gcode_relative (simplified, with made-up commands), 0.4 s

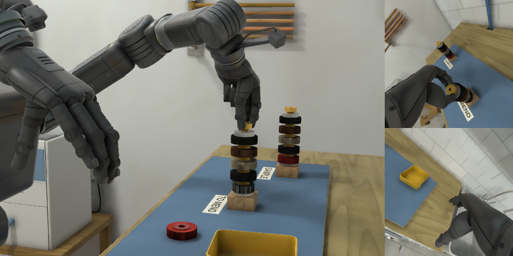R 469 -380 1083, 0 0 -100, 100 0 0, 96, tips 15 -12 123, 21 106 124, 4 106 125, -13 107 122, -28 104 102. L 595 119 1061, 0 0 -100, -17 -99 0, 21, tips 15 -29 124, 24 -64 125, 6 -65 125, -10 -43 55, -22 -42 51. Camera 766 -897 1233, -26 95 -18, 96 27 1

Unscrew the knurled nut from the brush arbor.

T1 G91 G1 X0.0 Y-0.4 Z-0.2
T2 G91 G1 X0.0 Y-0.2 Z0.1 A0.1 B0.1 C-9.3 S23.2
T2 M100 (thumb) -2.7 27.1 9.9
T2 M100 (index) 2.7 -13.2 3.8
T2 M100 (middle) 0.5 -14.6 5.4
